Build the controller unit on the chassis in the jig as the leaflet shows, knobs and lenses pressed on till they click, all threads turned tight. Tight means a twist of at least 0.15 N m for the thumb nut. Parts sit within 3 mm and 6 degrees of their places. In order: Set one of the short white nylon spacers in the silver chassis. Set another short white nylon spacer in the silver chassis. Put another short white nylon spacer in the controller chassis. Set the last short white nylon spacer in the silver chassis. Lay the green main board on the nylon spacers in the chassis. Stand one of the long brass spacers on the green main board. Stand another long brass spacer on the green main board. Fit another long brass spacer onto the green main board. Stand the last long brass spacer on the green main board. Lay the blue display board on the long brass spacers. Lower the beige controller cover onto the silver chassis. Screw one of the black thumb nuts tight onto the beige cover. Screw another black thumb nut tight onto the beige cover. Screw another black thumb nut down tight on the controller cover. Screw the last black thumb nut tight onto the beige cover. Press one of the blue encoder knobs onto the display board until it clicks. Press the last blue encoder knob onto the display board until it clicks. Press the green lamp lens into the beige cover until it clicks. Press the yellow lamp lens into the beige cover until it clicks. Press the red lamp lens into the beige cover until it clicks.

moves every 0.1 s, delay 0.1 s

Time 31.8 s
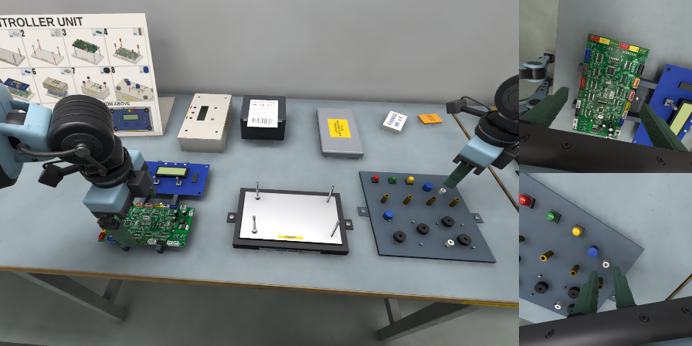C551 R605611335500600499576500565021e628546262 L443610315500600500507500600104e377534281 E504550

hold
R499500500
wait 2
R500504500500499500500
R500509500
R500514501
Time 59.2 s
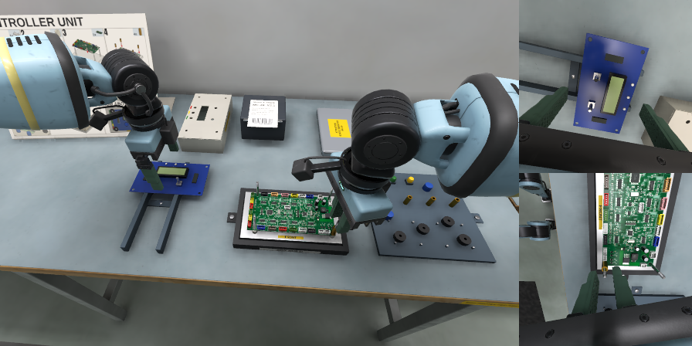C551 R537602307501600500483500599022e609541281 L449608346500600500509500600105e394536294 E504550

R529486514500506500500
R539494519500507500500
R544500521500507500500
R546504521500507500500e521500481
R546508522500507500500
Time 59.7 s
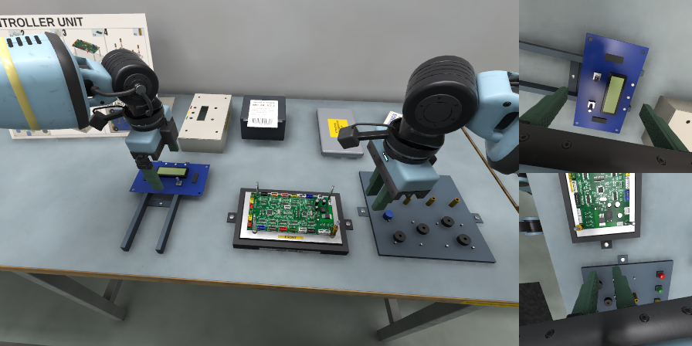C551 R558599317500600500496500600022e620540272 L449608346500600500509500600105e394536294 E504550

R545511522501507499500
R544515521501507499500
R538518518500507500500
R531521514500506500500
R519518509501504499500
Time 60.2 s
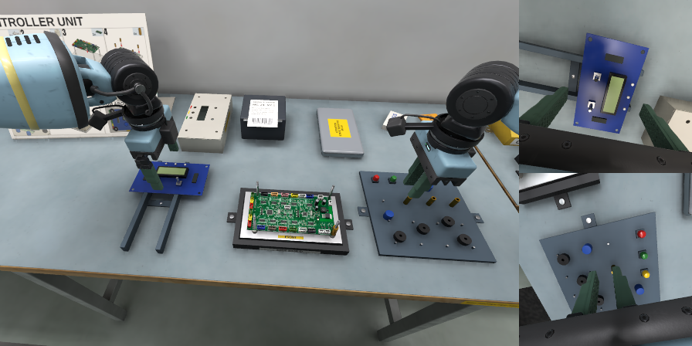C551 R578606327500600499508500600022e625544266 L449608346500600500509500600105e394535294 E504550

R508513504
R503507501500501500500e499499501
hold
hold
hold
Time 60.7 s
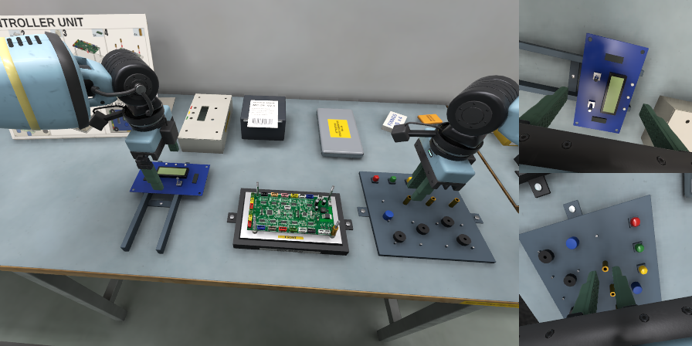C551 R582612329501600500511500599022e626546266 L449608346500600500509500600105e394536295 E504550

R499504500
R499509500
R500512500
R500511501
R500508501
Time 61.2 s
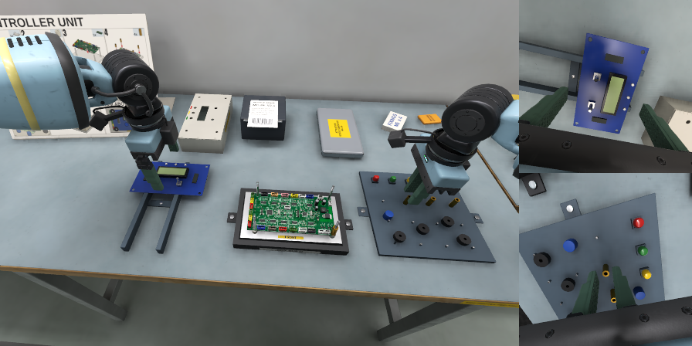C551 R582615329501600500511500599022e625547266 L449608346500600500509500600105e394536295 E504550

R500505500
hold
hold
R499500500500500500479
hold
